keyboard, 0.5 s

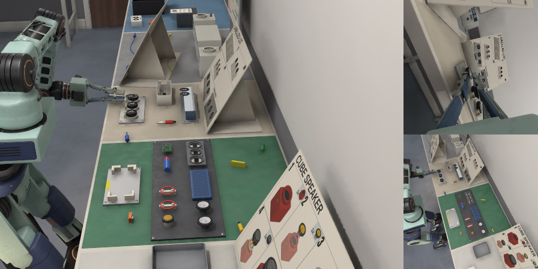R -331 866 1967, 99 14 6, 14 -99 0, 13. Base. Camera 894, -1 47 88, 100 2 0

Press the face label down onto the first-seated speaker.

> d1 r9 s4
